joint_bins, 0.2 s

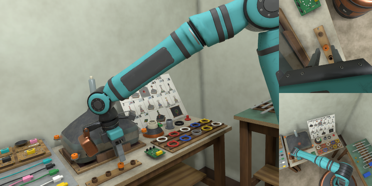R joints -49 10 110 -7 67 -37, 488 451 57, 0 -16 -99, -100 2 0, 36. Camera -206 680 433, 88 -43 -20, -45 -89 -10

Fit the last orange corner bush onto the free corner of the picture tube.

128 130 131 128 123 129 84
